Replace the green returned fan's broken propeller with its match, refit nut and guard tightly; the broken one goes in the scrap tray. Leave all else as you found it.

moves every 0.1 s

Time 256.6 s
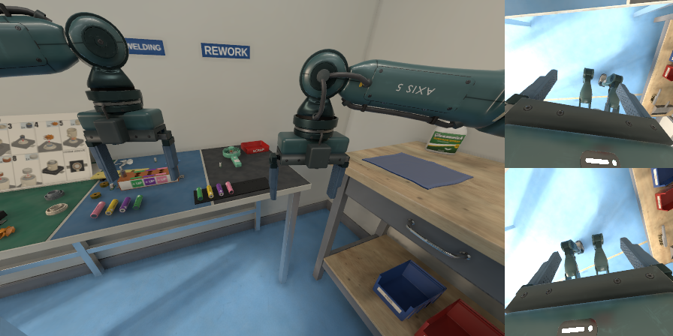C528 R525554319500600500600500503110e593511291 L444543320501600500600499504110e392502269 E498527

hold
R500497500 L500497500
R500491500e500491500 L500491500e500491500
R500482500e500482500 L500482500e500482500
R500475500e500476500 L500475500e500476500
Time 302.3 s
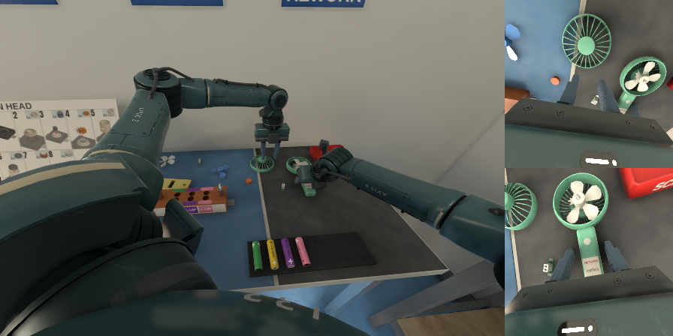C539 R548607361497582557600500506056e578546262 L517592379499600500600501509036e452527345 E542539

R501476494 L550501517e556502501
R502465490 L551502509e556503497
R501460487 L550503503e555506494
R501458484 L542511500
R501460483499500500500 L529517499
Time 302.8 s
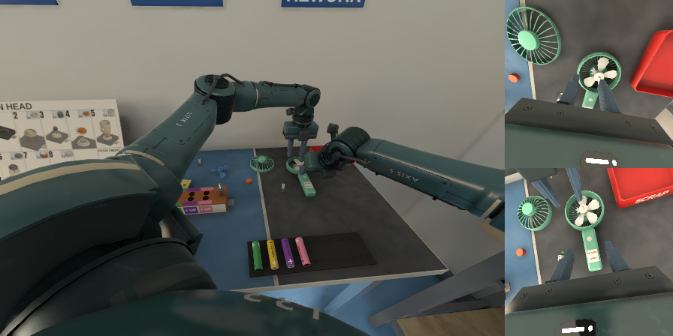C539 R549592356497582557600500506056e585535258 L540593383499600500600501508036e480530344 E542539

R501464484 L514514499
R501471487
R501483492
hold
L500500501
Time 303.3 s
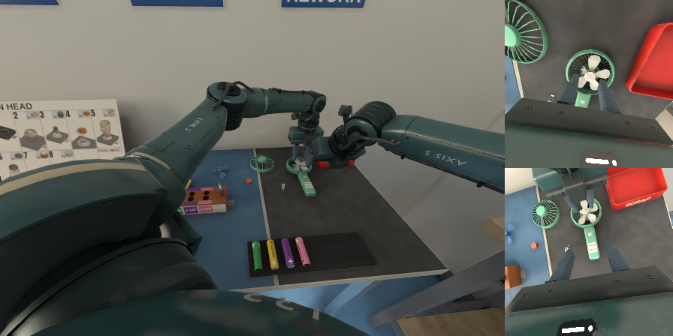C539 R549577350497583556600500506056e589527254 L546597383500600500600500509036e484532343 E542539

hold
hold
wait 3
L500500499
hold
L500499500
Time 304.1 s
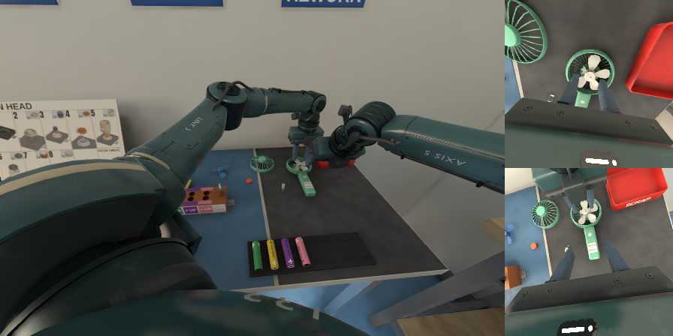C539 R549577350497583556600500506056e589528254 L546597383500600500600500508036e484532343 E542539

hold
hold
L501508500
L502515501
L502517501
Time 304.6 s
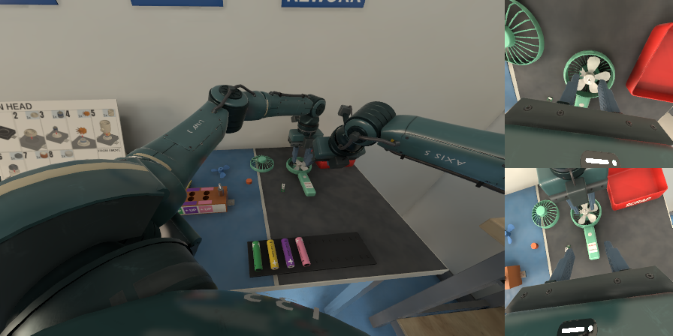C539 R549577350497583556600500506056e589528254 L546600383500600500600500509036e484534343 E542539

L501513500
hold
L500503500
hold
L500500500500500500464
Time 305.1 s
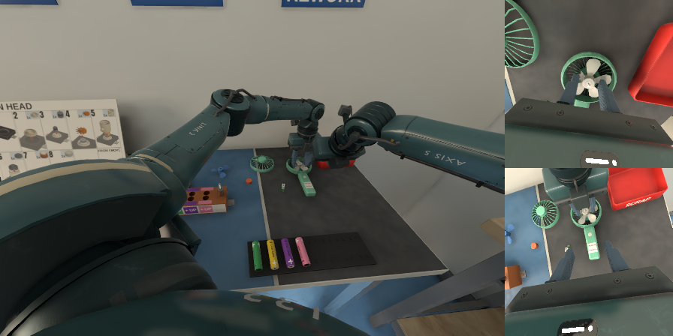C539 R549577350497583556600500506056e589528254 L546603383500600500600500509036e485536343 E542539

hold
hold
hold
hold
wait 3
L500494500
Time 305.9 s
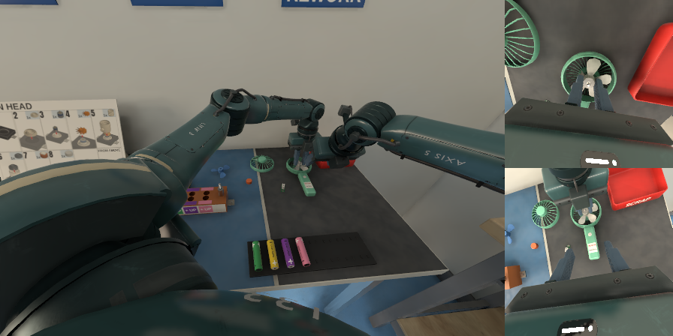C539 R549577350497583556600500506056e589528254 L546603383499600500600500509021e485536343 E542539

L500487500
L501479500
L500473500
L499462501e498481498
L494455503e496475497
